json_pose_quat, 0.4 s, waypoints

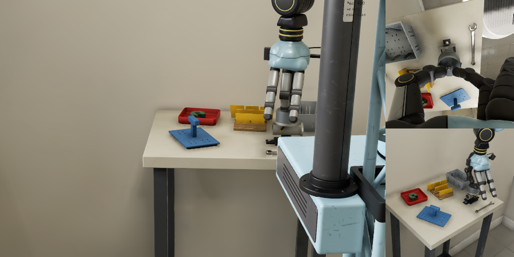R 630 110 959, 1 0 -100, -94 34 -1, 10, tips 0 -18 158, 30 123 159, 0 16 160, -30 124 157. Camera -935 483 1426, 95 -8 -31, -8 -100 1
{"arm": {"position": [0.630, 0.110, 0.959], "rotation": [0.003, -0.576, 0.818, -0.001], "gripper": 0.010, "thumb": [0.000, -0.018, 0.158], "index": [0.030, 0.123, 0.159], "middle": [0.000, 0.016, 0.160], "ring": [-0.030, 0.124, 0.157]}}

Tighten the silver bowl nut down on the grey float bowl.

{"arm": {"position": [0.630, 0.109, 0.959], "rotation": [0.003, -0.563, 0.827, -0.001], "gripper": 0.000, "thumb": [0.000, -0.013, 0.158], "index": [0.030, 0.126, 0.157], "middle": [0.000, 0.011, 0.160], "ring": [-0.030, 0.125, 0.157]}}
